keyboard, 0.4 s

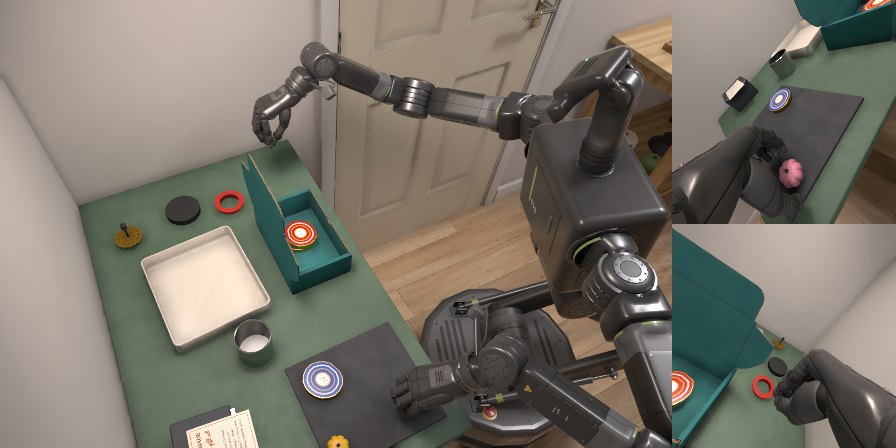R -144 838 918, -17 97 -20, -88 -24 -41, 0, tips 14 39 124, 21 48 125, 4 50 125, -12 51 122, -28 53 109. L 186 979 356, 0 100 0, 100 0 3, 61, tips 15 -9 125, 21 -85 126, 4 -85 125, -13 -85 121, -26 -83 111. Base. Camera 1817, 2 78 62, 100 -2 0

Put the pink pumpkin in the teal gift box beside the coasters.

L> f8 s1 x10 thumb 0 -4 0 index 0 3 0 middle 0 3 0 ring 0 1 0
